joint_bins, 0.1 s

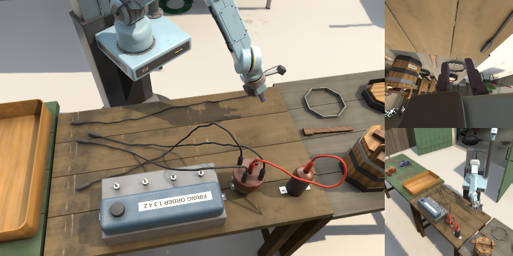R joints -9 43 0 98 30 28 73, 644 142 104, 27 30 -92, -94 27 -20, 28. Torso joints 528. Base. Camera 1018 -512 923, -44 38 -82, 66 76 0

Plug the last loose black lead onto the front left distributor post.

142 129 148 136 146 116 120 99 128 128 128 128
